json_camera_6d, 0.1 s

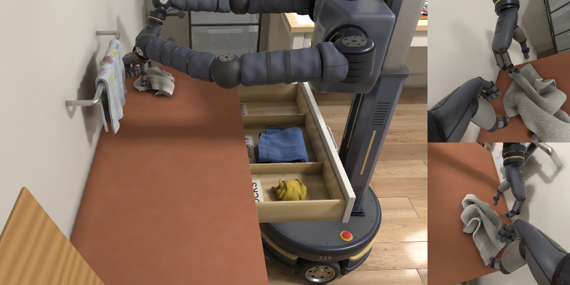R -234 -317 1569, 0 78 63, -50 55 -67, 42, tips 15 18 124, 21 75 126, 4 76 126, -13 76 122, -27 78 109. L -271 -233 1465, -8 70 71, 59 61 -53, 45, tips 15 -17 124, 21 -77 125, 4 -77 125, -12 -77 122, -28 -79 109. Base. Camera 1550, 0 -77 -63
{"right": {"position": [-0.234, -0.317, 1.569], "rotation": [0.865, 0.319, -0.387, -0.502, 0.545, -0.672], "gripper": 0.042, "thumb": [0.015, 0.018, 0.124], "index": [0.021, 0.075, 0.126], "middle": [0.004, 0.076, 0.126], "ring": [-0.013, 0.076, 0.122], "little": [-0.027, 0.078, 0.109]}, "left": {"position": [-0.271, -0.233, 1.465], "rotation": [0.802, -0.378, 0.462, 0.592, 0.608, -0.529], "gripper": 0.045, "thumb": [0.015, -0.017, 0.124], "index": [0.021, -0.077, 0.125], "middle": [0.004, -0.077, 0.125], "ring": [-0.012, -0.077, 0.122], "little": [-0.028, -0.079, 0.109]}, "base": [0.000, 0.000, 0.000]}

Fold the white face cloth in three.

{"right": {"position": [-0.233, -0.313, 1.573], "rotation": [0.892, 0.287, -0.349, -0.452, 0.562, -0.693], "gripper": 0.043, "thumb": [0.015, 0.018, 0.125], "index": [0.021, 0.075, 0.126], "middle": [0.004, 0.076, 0.126], "ring": [-0.013, 0.076, 0.122], "little": [-0.027, 0.079, 0.109]}, "left": {"position": [-0.271, -0.228, 1.469], "rotation": [0.801, -0.379, 0.463, 0.593, 0.608, -0.529], "gripper": 0.046, "thumb": [0.015, -0.016, 0.124], "index": [0.022, -0.077, 0.125], "middle": [0.004, -0.077, 0.125], "ring": [-0.012, -0.077, 0.122], "little": [-0.027, -0.079, 0.109]}, "base": [0.000, 0.000, 0.000]}
